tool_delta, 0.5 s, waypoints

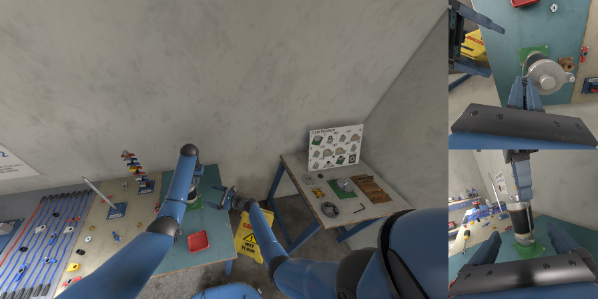R -75 776 442, -94 9 33, 33 0 94, 94. L -151 718 486, 0 100 0, -100 0 9, 9. Base. Camera 939, 0 70 71, 100 0 0

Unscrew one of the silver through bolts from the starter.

R500500500 L501500500501500367491 B500500500
